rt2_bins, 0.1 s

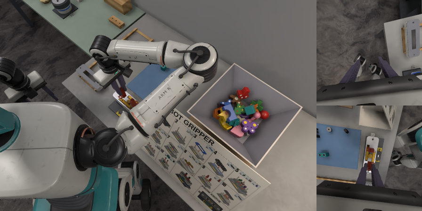R 344 -194 156, 0 0 -100, -72 70 0, 16. L 319 140 119, 0 0 -100, 67 -74 0, 70. Base. Camera -83 -388 900, 42 5 -90, -2 -100 -7

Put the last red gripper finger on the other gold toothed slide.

0 128 128 127 128 128 128 255 128 128 128 128 128 128 116 128 128 128
